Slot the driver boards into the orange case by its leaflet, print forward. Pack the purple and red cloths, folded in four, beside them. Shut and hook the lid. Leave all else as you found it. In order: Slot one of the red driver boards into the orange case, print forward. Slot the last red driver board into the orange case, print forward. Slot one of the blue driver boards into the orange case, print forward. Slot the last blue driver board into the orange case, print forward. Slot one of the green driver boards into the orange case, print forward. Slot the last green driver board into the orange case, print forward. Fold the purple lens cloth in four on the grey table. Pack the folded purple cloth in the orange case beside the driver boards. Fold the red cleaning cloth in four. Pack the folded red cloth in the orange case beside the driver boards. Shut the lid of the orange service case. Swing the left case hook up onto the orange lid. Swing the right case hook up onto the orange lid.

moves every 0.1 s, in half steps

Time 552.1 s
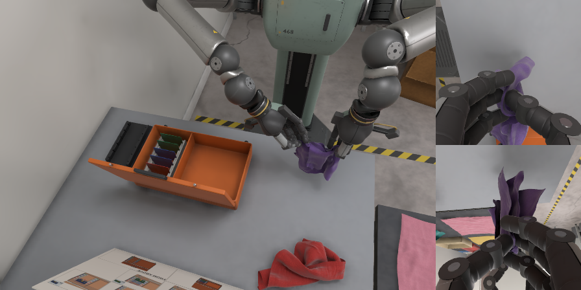C556 R541676366566573481529500596000t500496643i523501644m500512648r477500644e451606445 L567676356491600503463500407000t500505642i523497644m500488647r477496644e635594395

R501494502 L501498504499486498500e495490505
R501496502501500502500 L501500502500490500500
L501500502500494500500
hold
hold
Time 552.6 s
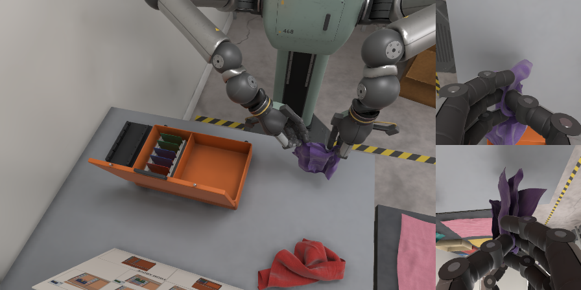C556 R541676366564574481529500596000t500496643i523501644m500512648r477500644e452605445 L567676357492600503471500404000t500505642i523497644m500488647r477496644e635593396

hold
hold
R500498502
hold
hold
